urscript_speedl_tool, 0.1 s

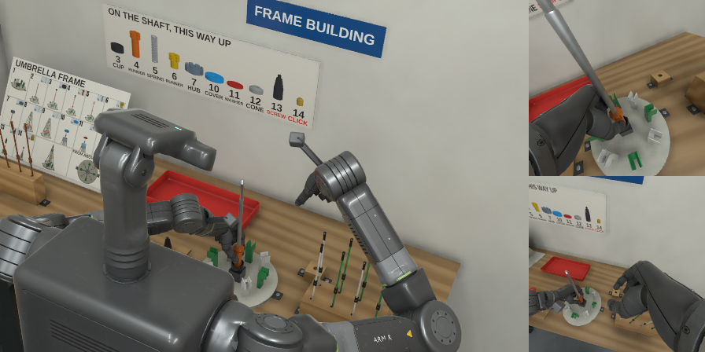R 137 866 1114, -42 87 26, 52 0 86, 11, tips 15 29 125, 16 66 126, 7 44 74, -10 40 66, -21 39 60. L 6 1160 1244, 32 94 -13, -44 2 -90, 4, tips 16 -34 124, 16 -61 126, 7 -45 62, -10 -43 56, -22 -41 51. Base. Camera 1247, 4 59 80, 100 -6 0

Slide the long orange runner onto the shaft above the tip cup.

speedl(in_tool([0.000, 0.000, 0.000, 0.00, 0.00, 0.00]), a=5) # right
rq_move(225) # right
set_thumb([0.000, 0.000, 0.000]) # right
set_index([0.000, 0.000, 0.000]) # right
set_middle([0.000, 0.000, 0.000]) # right
set_ring([0.000, 0.000, 0.000]) # right
set_little([0.000, 0.000, 0.000]) # right
speedl(in_tool([-0.007, -0.002, 0.014, 0.00, 0.00, 0.00]), a=5) # left
rq_move(255) # left
set_thumb([0.000, 0.000, 0.000]) # left
set_index([0.000, 0.000, 0.000]) # left
set_middle([0.000, 0.000, 0.000]) # left
set_ring([0.000, 0.000, 0.000]) # left
set_little([0.000, 0.000, 0.000]) # left
set_base([0.000, 0.000, 0.00])
